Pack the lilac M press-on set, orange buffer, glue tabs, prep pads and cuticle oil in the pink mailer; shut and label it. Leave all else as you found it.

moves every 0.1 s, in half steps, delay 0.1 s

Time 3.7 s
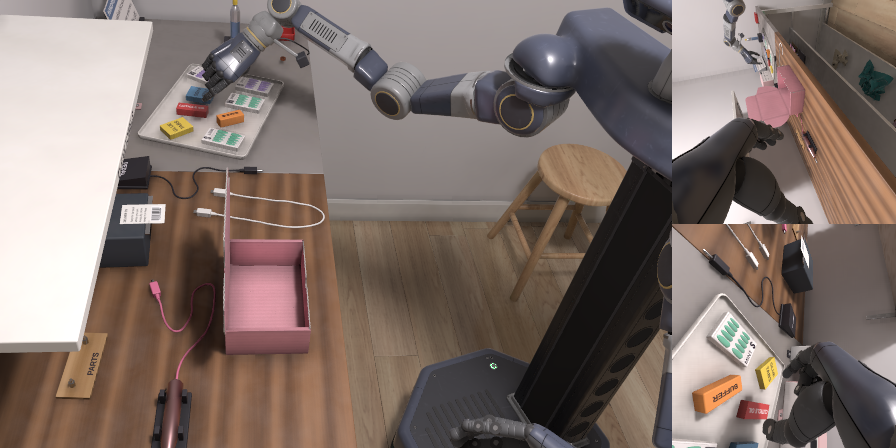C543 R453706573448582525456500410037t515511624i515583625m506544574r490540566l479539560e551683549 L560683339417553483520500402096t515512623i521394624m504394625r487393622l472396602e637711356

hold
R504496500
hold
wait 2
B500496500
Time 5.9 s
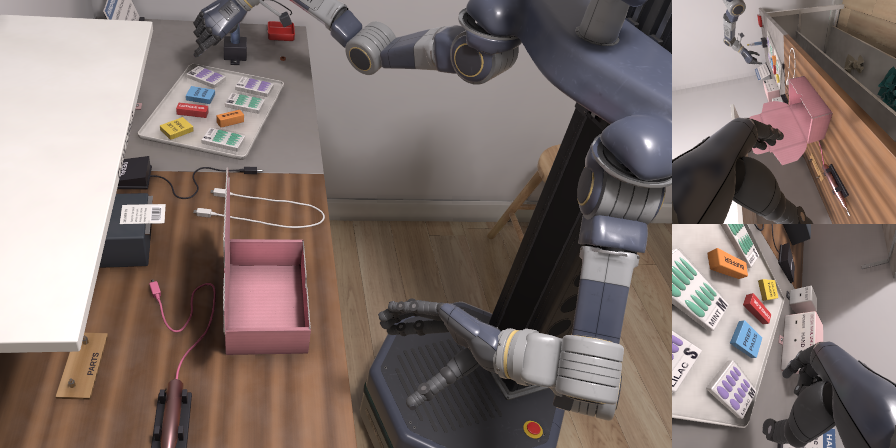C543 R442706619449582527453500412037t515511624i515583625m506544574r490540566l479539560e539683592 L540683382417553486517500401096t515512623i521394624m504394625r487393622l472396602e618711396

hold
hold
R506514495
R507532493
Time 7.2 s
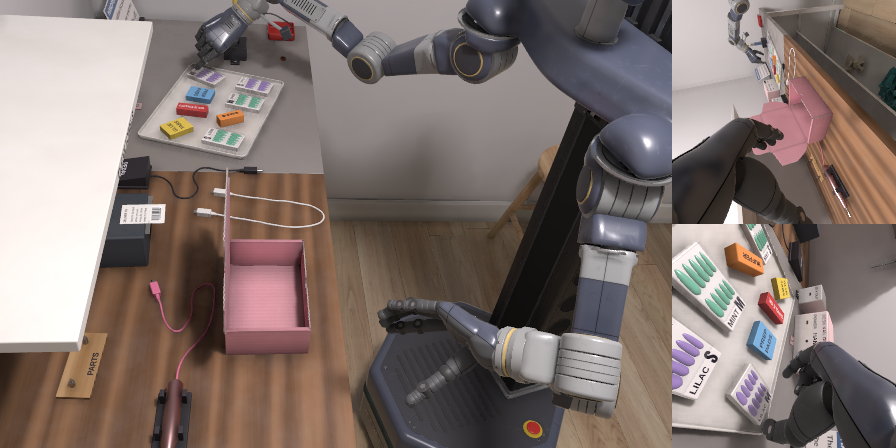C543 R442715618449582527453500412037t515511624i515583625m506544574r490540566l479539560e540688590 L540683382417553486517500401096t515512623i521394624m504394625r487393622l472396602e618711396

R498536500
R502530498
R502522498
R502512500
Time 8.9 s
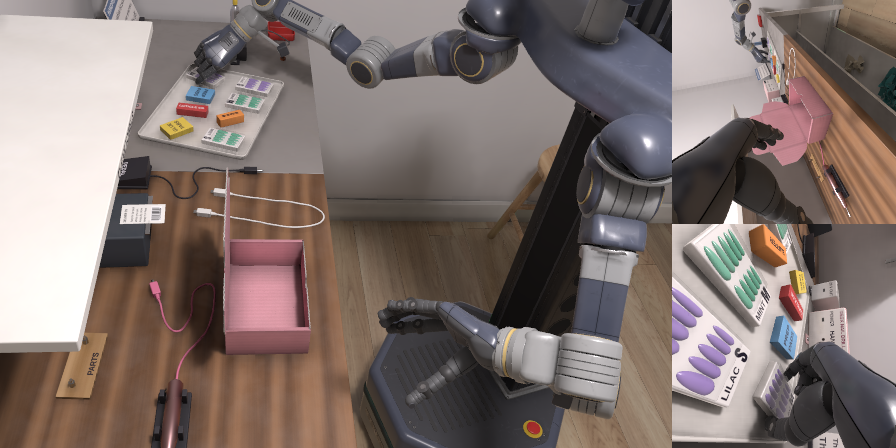C543 R441725618449582527453500412030t514515624i515577625m506544573r490540565l479539559e540690588 L540683382417553486517500401096t515512623i521394624m504394625r487393622l472396602e618711396

R502496500t502513498i502488498m500500497r500500497l501501497
R504478498i501487498m500500497r500500497l501500497
R507458487m500500497r500500497l500500498
R519460452502494500500m500500497r500500497l500500498
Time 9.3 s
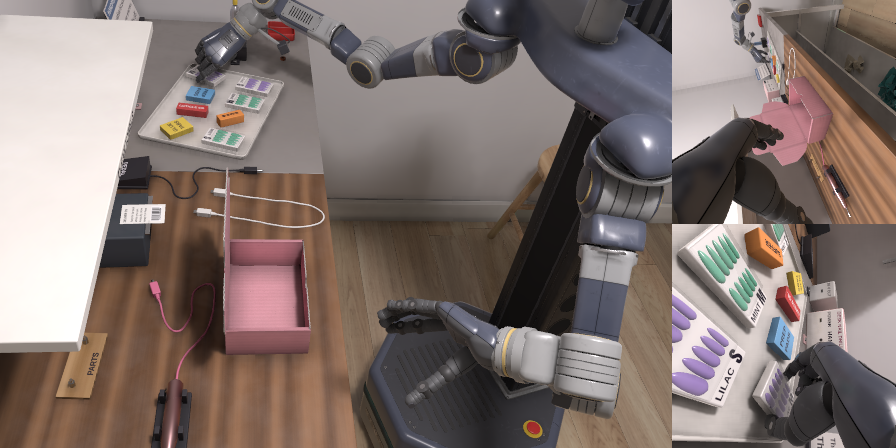C543 R441723618449582527453500412029t515516624i515576625m506544570r490540562l479540556e540690589 L540683382417553486517500401096t515512623i521394624m504394625r487393622l472396602e618711396

R531476416502488500500
R538486399500486502500m500500497r500501497l500501498
R537488398500486502500e532552475
R537488398500486500500t500512498m500500497l500501498
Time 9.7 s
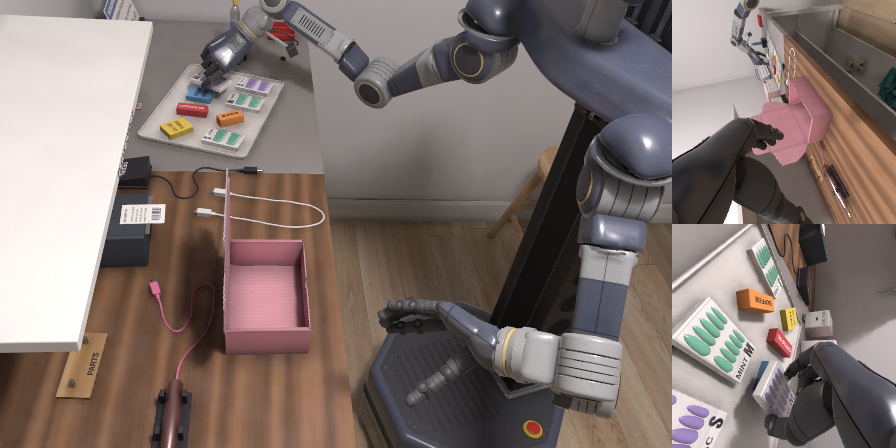C543 R448717599447581523461501408029t515516624i515576625m506544566r490540558l479540553e545700584 L540683382417553486517500401096t515512623i521394624m504394625r487393622l472396602e618711396

R537488398500486500500m500501498r499501499
R535490398500486500500
R536490400500486500500
R536490400498486500500t500512499r500501499l500501499
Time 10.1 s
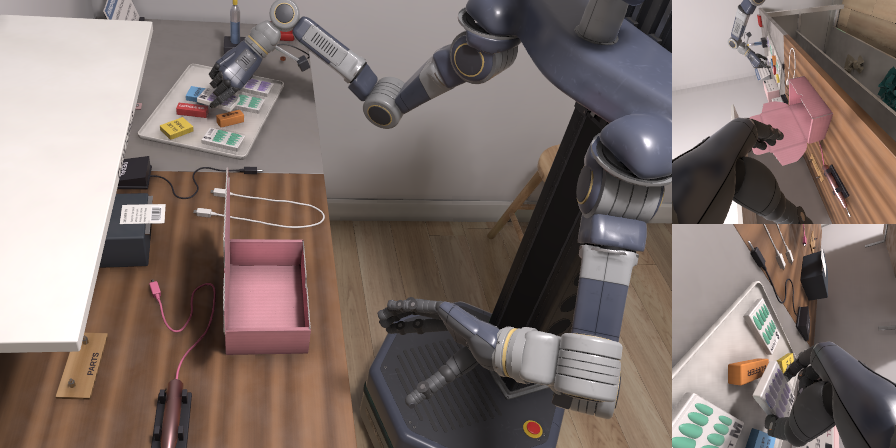C543 R455715577445581519470501405029t515516624i515576625m506545563r490541557l478541551e551709578 L540683382417553486517500401096t515512623i521394624m504394625r487393622l472396602e618711396

R537490398498486500500
R538490399500486500500
R536490402500486500500
R536490400500486500500
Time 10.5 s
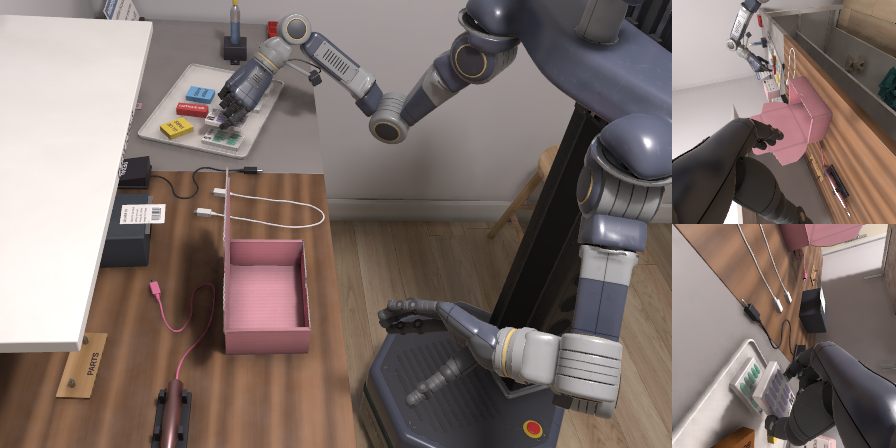C543 R463713554443581513480501402029t514516624i515576625m506545563r490542556l478542551e554715571 L540683382417553486517500401096t515512623i521394624m504394625r487393622l472396602e618711396

R536490400500486500500
R538492401500488498500e502508482
R538490401498488498500e498506484
R536490402498486500500
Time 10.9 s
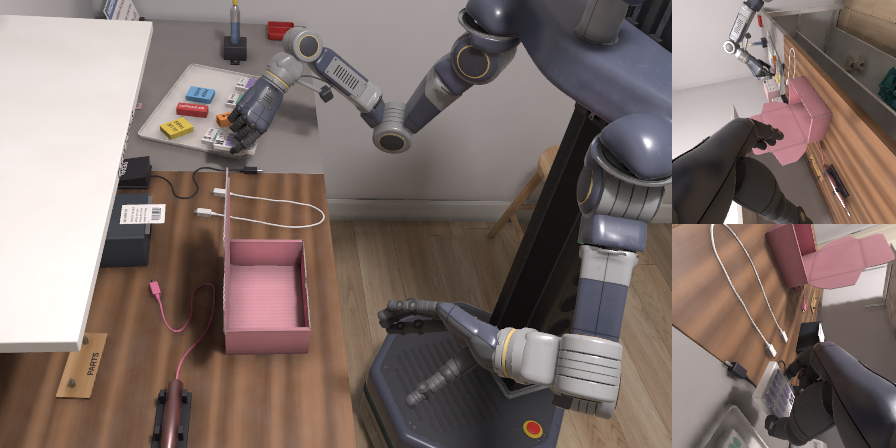C543 R471711532442581507490502401029t514516624i515576625m506545563r490542556l478542551e555717566 L540683382417553486517500401096t515512623i521394624m504394625r487393622l472396602e618711396

R536490402500486500500
R536490400500486500500
R534490400500488500500
R534490400500488500500
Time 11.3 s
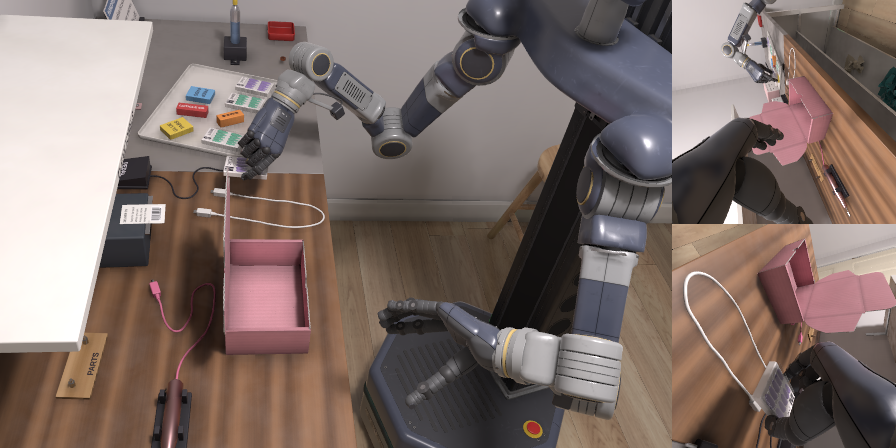C543 R478709509442581501500502400029t514516624i515576625m506545563r490542556l478542551e553718561 L540683382417553486517500401096t515512623i521394624m504394625r487393622l472396602e618711396

R534490400498486500500
R532490400498486500500
R530492400500486500500
R528494401500488500500
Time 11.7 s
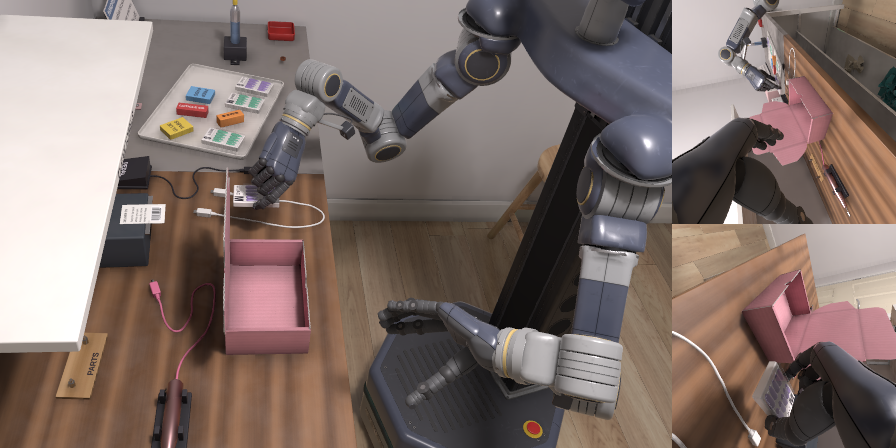C543 R485707486442581495510501401029t514516624i515576625m506545563r490542556l478542551e548716555 L540683382417553486517500401096t515512623i521394624m504394625r487393622l472396602e618711396

R528494399498488500500
R523492397498486500500
R521494397498486500500
R517496398498486500500e465468453
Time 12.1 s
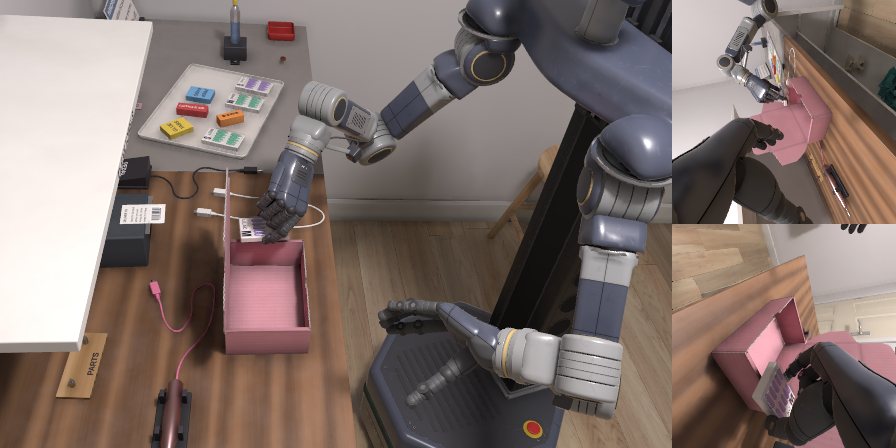C543 R490706463443582490520501402029t514516624i515576625m506545563r490542556l478542551e540712546 L540683382417553486517500401096t515512623i521394624m504394625r487393622l472396602e618711396

R513498398498486500500
R507498399498486500500
R506500403498486498500
R502500421498488500500
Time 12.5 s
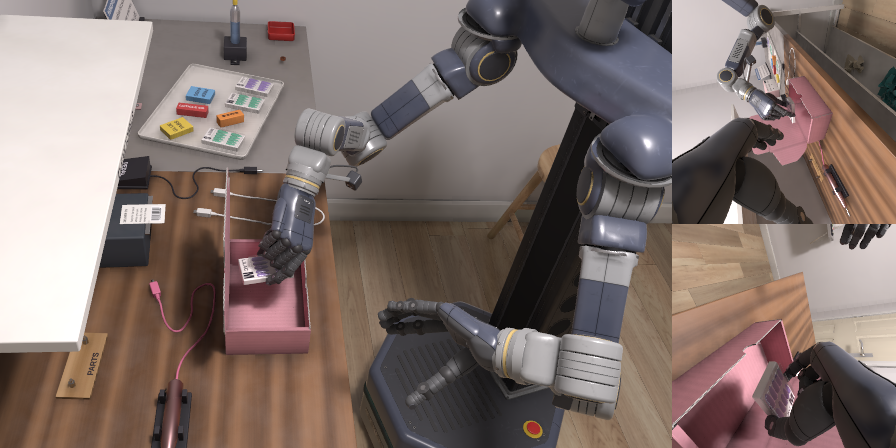C543 R492706439445582484530501405029t514516624i515576625m506545563r490542556l478542551e533704534 L540683382417553486517500401096t515512623i521394624m504394625r487393622l472396602e618711396

R500500444498492500500
R499498472498496500500
hold
hold
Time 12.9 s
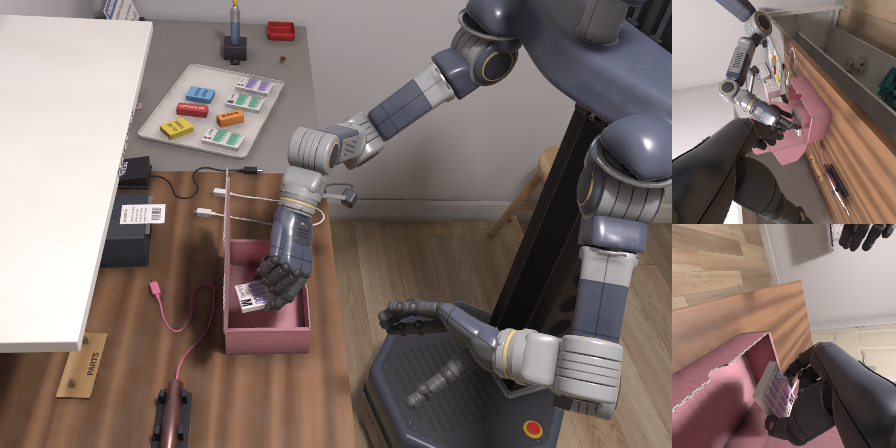C543 R492706428446582481534501406029t514516624i515576625m506545563r490542556l478542551e530699525 L540683381417553486517500401096t515512623i521394624m504394625r487393622l472396602e618711396

hold
hold
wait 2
R501500506
hold
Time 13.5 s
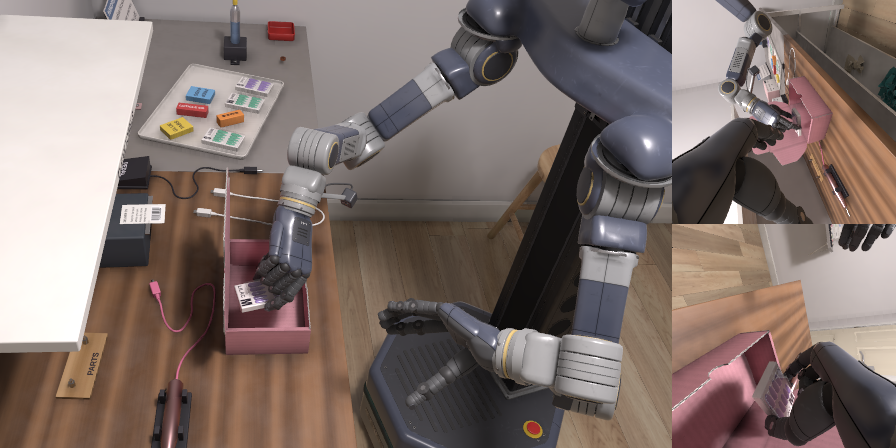C543 R492706428446582480535500406029t514516624i515576625m506545563r490542556l478542551e530699525 L540683381417553486517500401096t515512623i521394624m504394625r487393622l472396602e618711396

hold
hold
R502524500
R502552500
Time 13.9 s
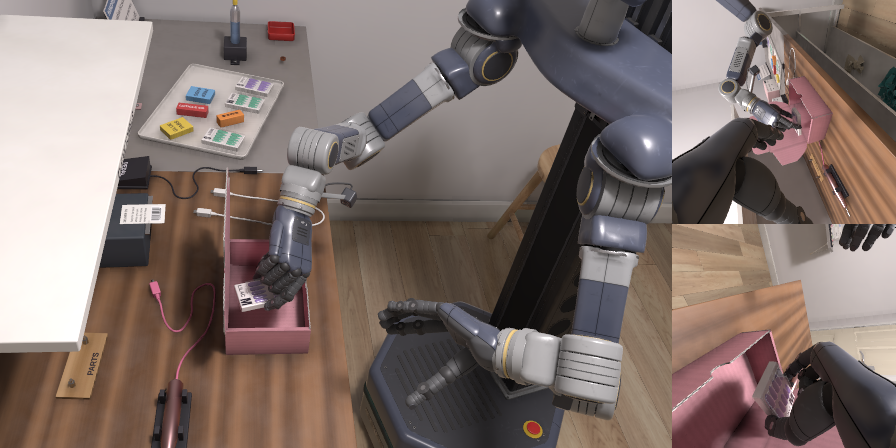C543 R492707429446582480535500406029t514516624i515576625m506545563r490542556l478542551e530700526 L540683381417553486517500401096t515512623i521394624m504394625r487393622l472396602e618711396

R502566500
R500566502
R500556504
R500540504
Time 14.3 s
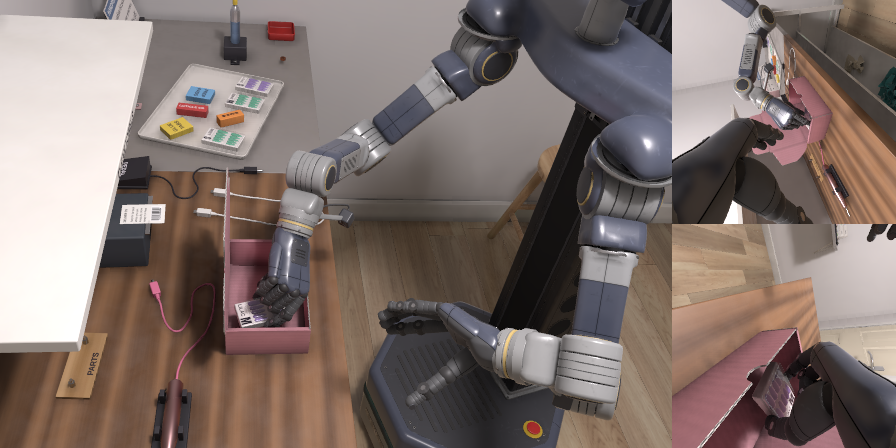C543 R492720428446582481535500406029t514516624i515576625m506545563r490542556l478542551e535705528 L540683381417553486517500401096t515512623i521394624m504394625r487393622l472396602e618711396

R502522502
hold
hold
hold
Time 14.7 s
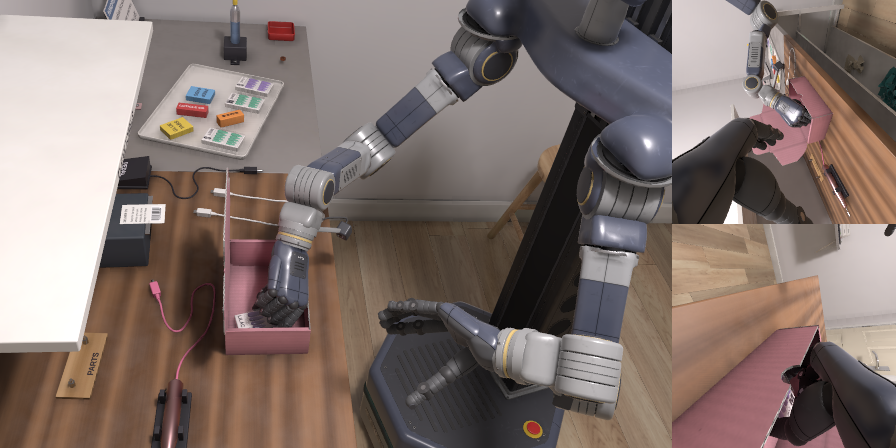C543 R492725428446582480535500406029t514516624i514576625m506545563r490542556l478542551e537707528 L540683382417553486517500401096t515512623i521394624m504394625r487393622l472396602e618711396

Rt500509499i501491499r500501500
Rt500503500i501497500
Rt500499500i500501500r500499500
Rt500498500i500502500r500499500
Rt500497500i500503500
Rt500496500i500504500
Rt501496500i501506500m500499505r500500503l500499503
Rt501498500i501506500m500498507r500499503
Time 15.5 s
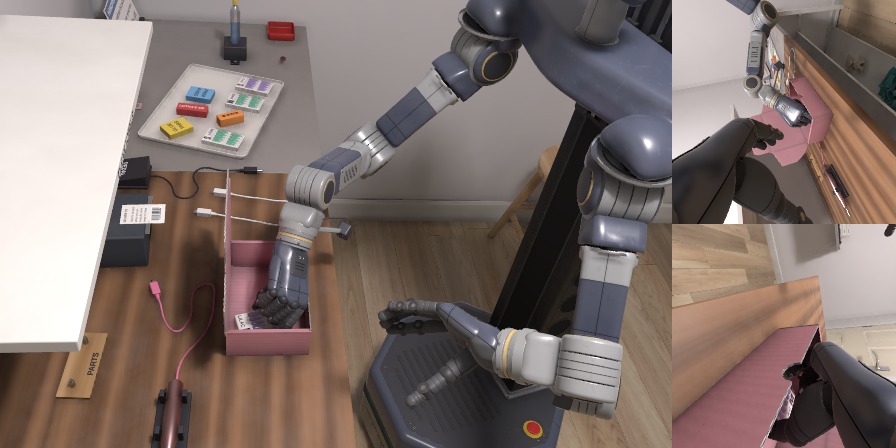C543 R492725428446582480535500406035t514512625i514578625m506545563r490542556l478542551e537707528 L540683382417553486517500401096t515512623i521394624m504394625r487393622l472396602e618711396

Rt501500500i501506500m500498508r500499507l501498506
Rm500500506l501499503
R500496502i501503500
R500478504t501501500m500501502r500500502l500500502
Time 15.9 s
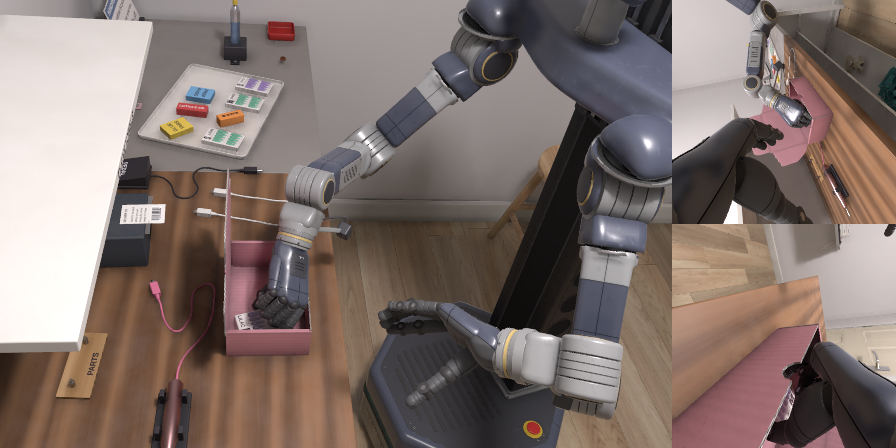C543 R492725429446582480535500406038t514510624i515584625m506543572r490541562l479540556e537707528 L540683382417553486517500401096t515512623i521394624m504394625r487393622l472396602e618711396

R498452504i501499500r500500503l500499504
R499426506t501506500i500493500r500500502l500499502
R499414512t499500500i499497500m500500501l500500502
R491436547498498500500t500504500i500496500m500499500l501500500
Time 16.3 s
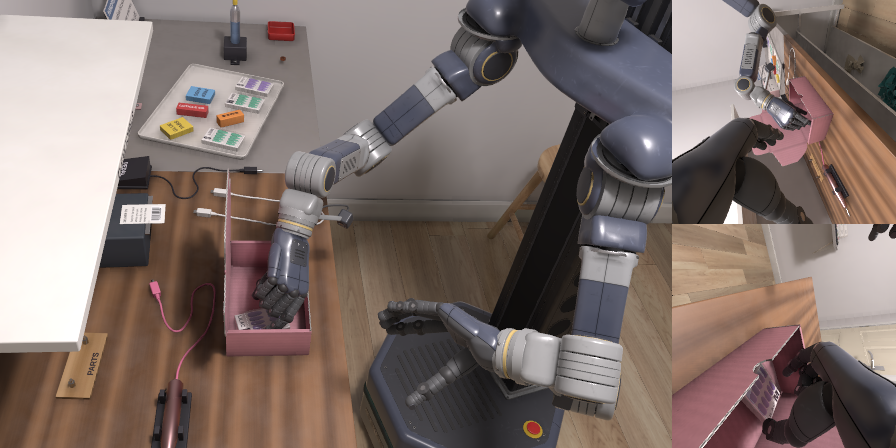C543 R491716429446582480535500406037t515512625i516584625m506544574r490540566l478539559e534704527 L540683381417553486517500401096t515512623i521394624m504394625r487393622l472396602e618711396

R481468586498494502500t500497500i500502500m500500501l501500501e494508555
R477488607498494502500
R477494609498494500500t500497500
R477498609500494500500
